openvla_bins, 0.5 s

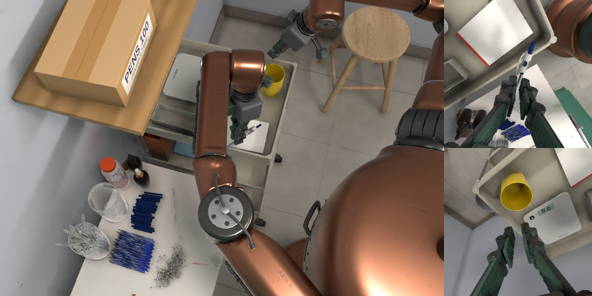R 155 -279 1212, -31 13 94, -60 74 -30, 15. L 42 -33 1166, -6 55 83, 43 77 -48, 7. Camera 1976, -3 -39 -92

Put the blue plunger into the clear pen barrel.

128 128 128 128 128 128 28 134 118 138 139 126 199 0
